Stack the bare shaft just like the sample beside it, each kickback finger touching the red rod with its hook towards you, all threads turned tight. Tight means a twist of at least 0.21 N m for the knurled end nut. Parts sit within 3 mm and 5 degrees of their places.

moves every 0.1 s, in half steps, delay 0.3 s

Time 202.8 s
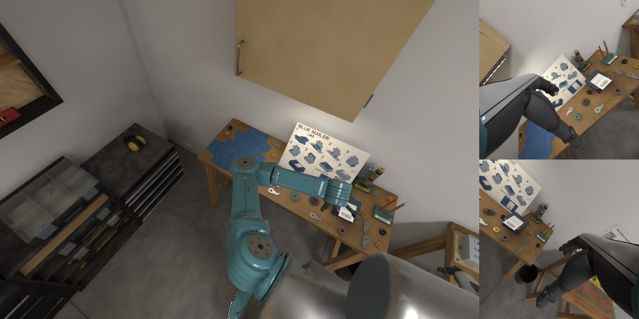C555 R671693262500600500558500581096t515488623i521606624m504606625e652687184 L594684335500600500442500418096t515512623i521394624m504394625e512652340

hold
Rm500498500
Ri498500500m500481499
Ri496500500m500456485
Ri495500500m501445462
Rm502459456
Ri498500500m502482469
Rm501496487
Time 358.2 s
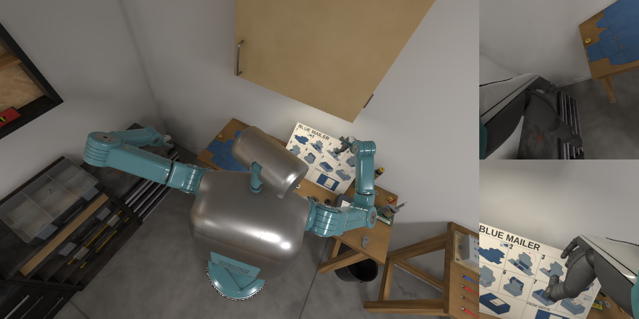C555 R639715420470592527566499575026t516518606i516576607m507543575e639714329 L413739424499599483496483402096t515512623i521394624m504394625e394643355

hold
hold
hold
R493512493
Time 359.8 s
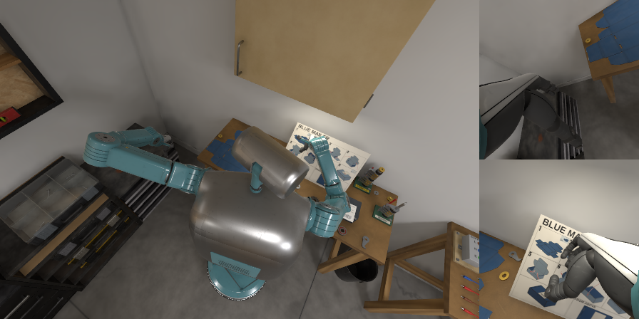C555 R596731433475595520561499579026t516518606i516576607m507543575e622724346 L413740424499599483496483402096t515512623i521394624m504394625e394643355

R413574544491488489500e438500538
R427588541491488486500e444500529
R444600535491488486500e447504521
R468610524491488486500e458508509
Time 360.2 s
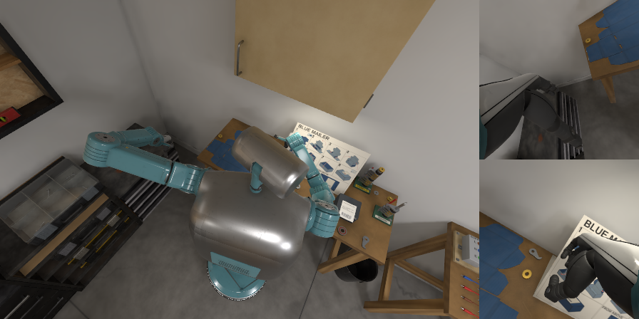C555 R575744443482598512556500583026t516518606i516576607m507543575e607725358 L413740424499599483496483402096t515512623i521394624m504394625e394643355

R490610516493488485500e469508503
R506590508496490487500
R511566503497492492500
R510540498497496494500
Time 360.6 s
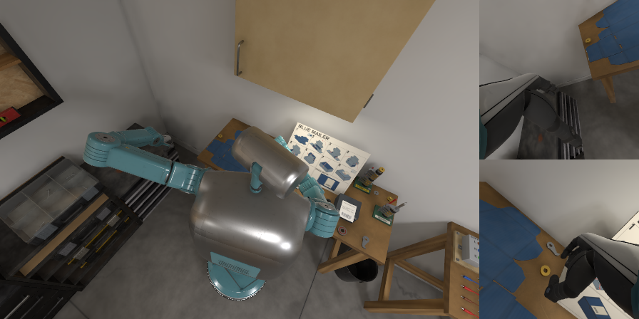C555 R565765450492600504548500588026t516518606i516576607m507543575e595725363 L413740424499599483496483402096t515512623i521394624m504394625e394643355

R507520498
hold
hold
R500500500
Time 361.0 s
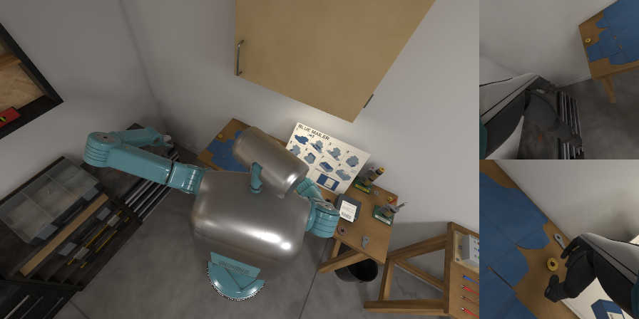C555 R567778450499600501544500590026t516518606i516576607m507543575e592726363 L413740424499599483496483402096t515512623i521394624m504394625e394643355

hold
R500500500500498500500
hold
hold
hold
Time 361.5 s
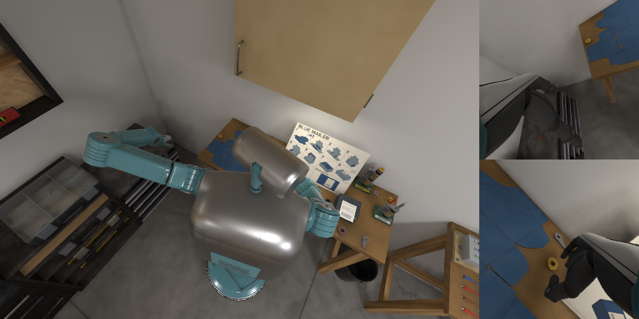C555 R567778450499600501544500590026t516518606i516576607m507543575e592727363 L413740424499599483496483402096t515512623i521394624m504394625e394643355

hold
hold
R501500499
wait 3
R507516513
R514532525
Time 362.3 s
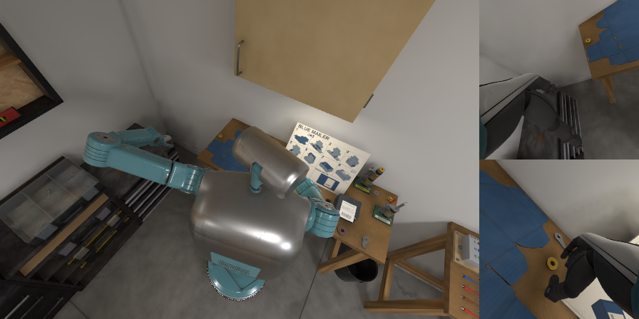C555 R567778450499600501543500590026t516518606i516576607m507543575e592727363 L413740424499599483496483402096t515512623i521394624m504394625e394643355

R514538525500502500500
R509538520
R506532511
R501526504e493492507
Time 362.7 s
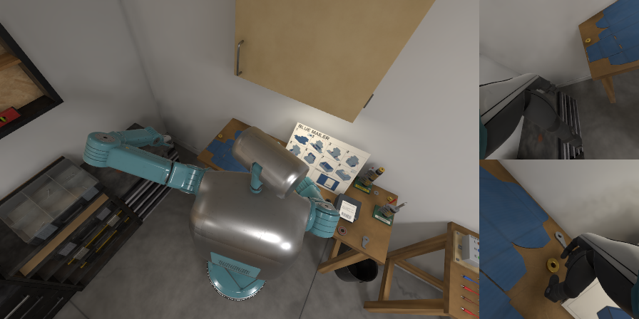C555 R569782454499600501543500590026t516518606i516576607m507543575e591726364 L413740424499599483496483402096t515512623i521394624m504394625e394643355

R500516500
hold
R501504499499500501500
hold
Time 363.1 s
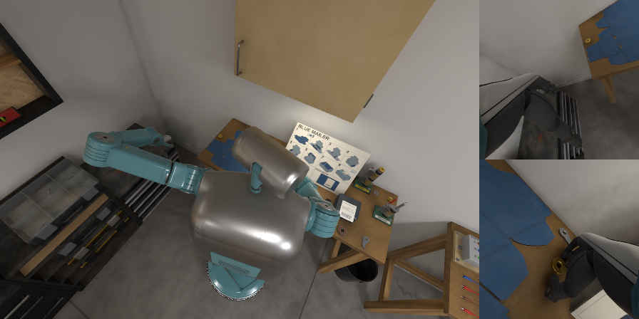C555 R570789456499600501544500590026t516518606i516575607m507543575e587724366 L413740424499599483496483402096t515512623i521394624m504394625e394643355

hold
Rt500503500i500498501
Rt501505500i501496501
hold
Ri501495500
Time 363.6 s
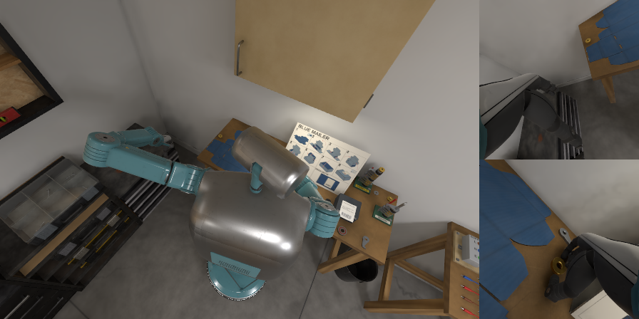C555 R570789456498600501544500590026t516518606i516575607m507543575e587723367 L413740424499599483496483402096t515512623i521394624m504394625e394643355

Ri500495500
hold
Rt500503500i500498501
Rt500501500i500499500m500500499
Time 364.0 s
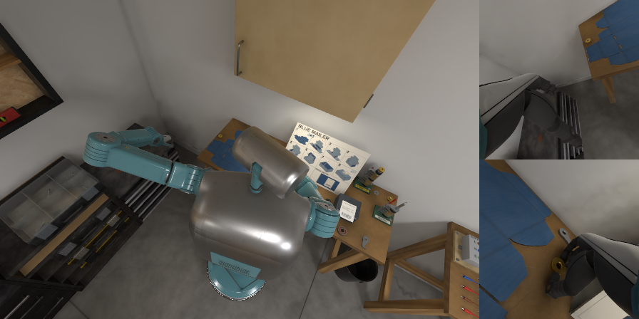C555 R570789456498600501544500590020t517523606i517571607m507543575e587723367 L413740424499599483496483402096t515512623i521394624m504394625e394643355

Rt500505498i501495498m500500497
Rt501509497i502491496
Rt501510497i502490496m500500497
Rt501511497i502489496m500500497
Rm500500497
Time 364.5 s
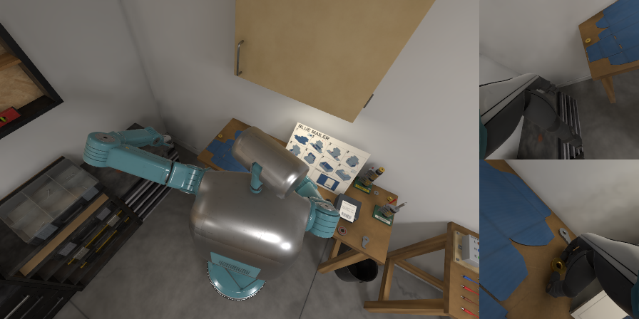C555 R570789456498600501544500590017t517524606i517568607m507544573e587723367 L413740424499599483496483402096t515512623i521394624m504394625e394643355

Rm500500497
Rm500500497
R500502500
R500494500m500500497
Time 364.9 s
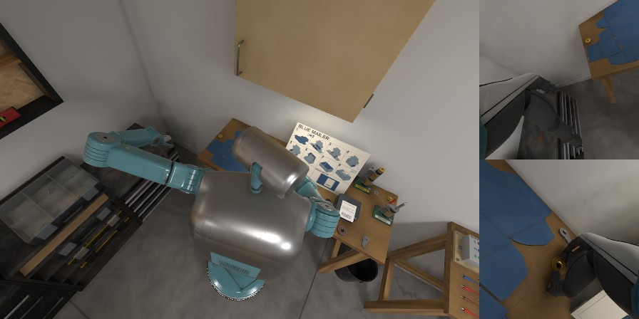C555 R570789456498600501544500590016t517525606i518568607m507544569e587723367 L413740424499599483496483402096t515512623i521394624m504394625e394643355

R497486497
R486474489500506500500
R473466476500514500500m500501498
R463452455500522500500
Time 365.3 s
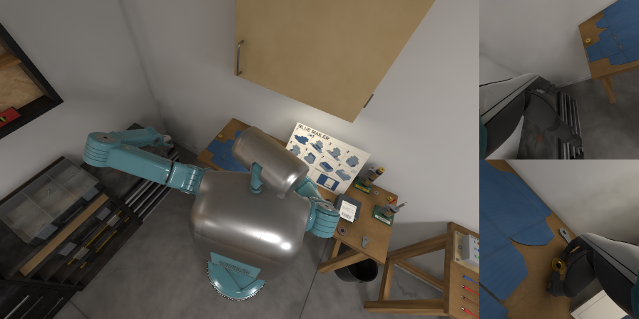C555 R570788456498600500544501590016t517525607i518568607m507544566e587723367 L413740424499599483496483402096t515512623i521394624m504394625e394643355

R464442437500528500500
R486446425500530500500
R516458418499532499500
R550476414499534499500e545526454
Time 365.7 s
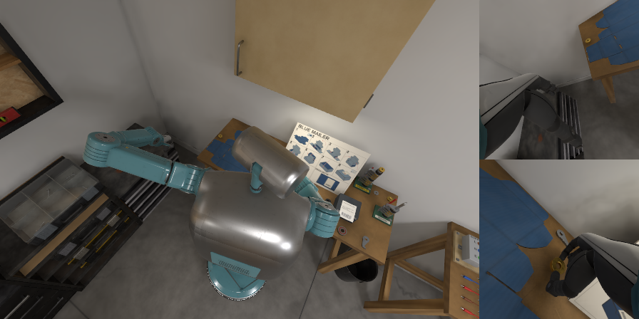C555 R565781450498600501552500585016t517525607i518567607m507545563e588726364 L413740424499599483496483402096t515512623i521394624m504394625e394643355

R575492414497536500500e557524447
R592504420497536500500
R599510424497536500500
R601516428499536499500
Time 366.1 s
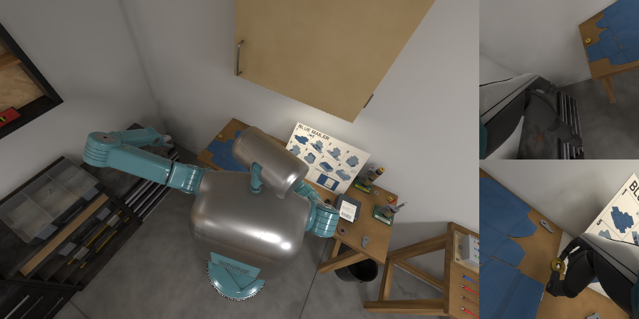C555 R567772433498600502571500571016t517525607i518567607m507545563e594732356 L413740424499599483496483402096t515512623i521394624m504394625e394643355

R602520432499538499500e549508439
R604524433499538499500e547502440
R604524434499536499500e543500439
R599524432499536499500e540500439
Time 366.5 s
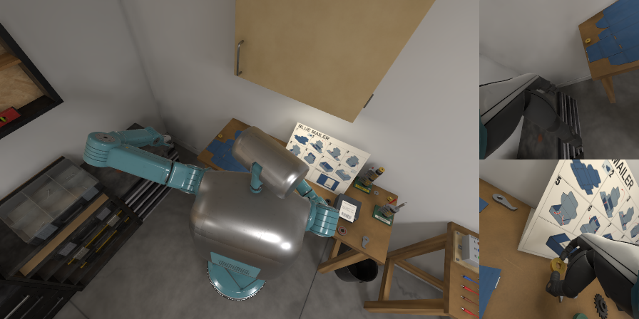C555 R588773417498600502587500550016t517525607i518567607m507545563e606737342 L413740424499599483496483402096t515512623i521394624m504394625e394643355

R595522434500536500500e535496442
R580520444500530500500e529494450
R559518457499522499500
R532524476499512499500
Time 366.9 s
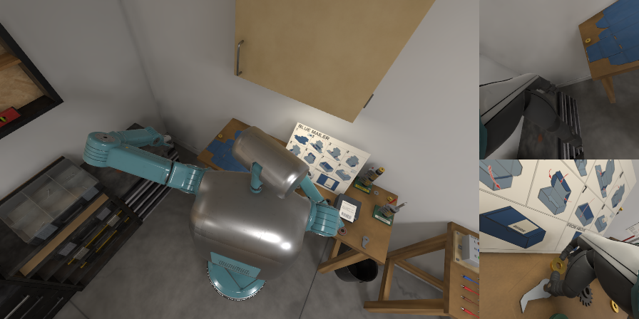C555 R610779402499600502597500524016t517525607i518567607m507545563e616737328 L413740424499599483496483402096t515512623i521394624m504394625e394643355

R511532491
R501532499
R497526500
R497516500
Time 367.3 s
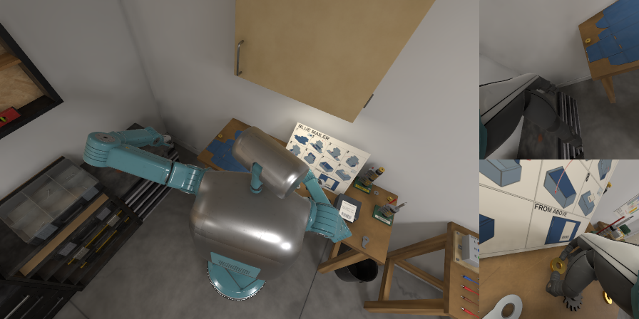C555 R623783393500600502600500507016t517525607i518567607m507545563e620736320 L413740424499599483496483402096t515512623i521394624m504394625e394643355

hold
hold
Rt501508497i501491497
Rt500503499i500497499
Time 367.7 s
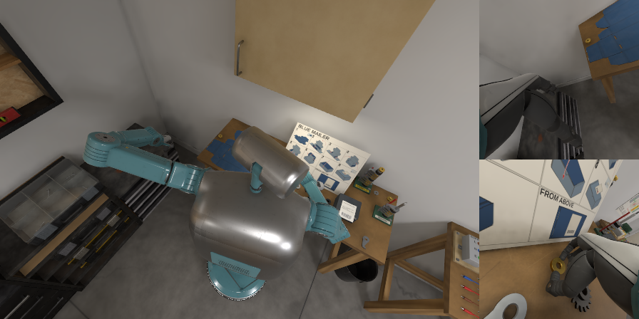C555 R623789393500600502600500507016t517525607i518568607m507545563e618738319 L413740424499599483496483402096t515512623i521394624m504394625e394643355

Rt500499500i500501500
Rt500498500
Rt500497500i500502500
Rt500497500i500502500
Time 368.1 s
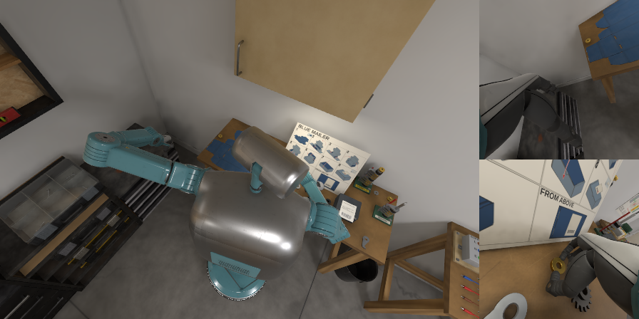C555 R623789392500600502600500507016t517525607i518568607m507545563e618738319 L413740424499599483496483402096t515512623i521394624m504394625e394643355

Rt499494501i499506500m500500502
Rt498494501i499507500m500499506
Rt498495500i498507500m500498507
Rm500499507
Ri499501500m500500505
